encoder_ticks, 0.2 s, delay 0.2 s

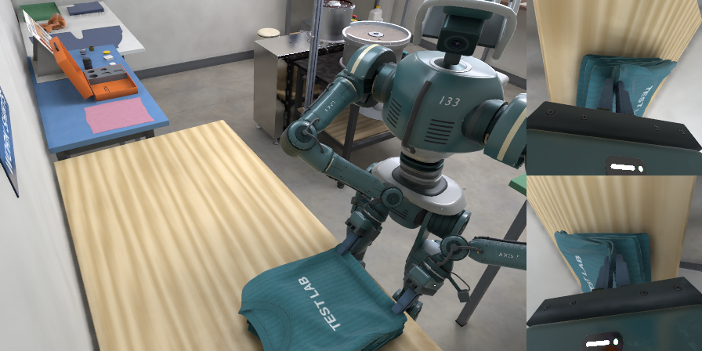R joints 73 0 -126 113 -148 97 52, 332 -11 889, 63 -14 -76, -75 16 -65, 7. L joints 31 62 -79 128 2 -57 165, 380 202 891, 63 -14 -76, 74 -15 65, 7. Torso joints 506. Base. Camera 1030 381 1751, -54 -57 -61, -74 67 2
2884,2044,610,3333,366,3152,2642,7,2396,2757,1151,3501,2067,1401,3928,7,506,0,0,2048

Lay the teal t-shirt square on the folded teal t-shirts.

2875,2038,603,3328,361,3154,2648,4,2341,2752,1198,3497,2056,1406,3911,7,506,0,0,2048
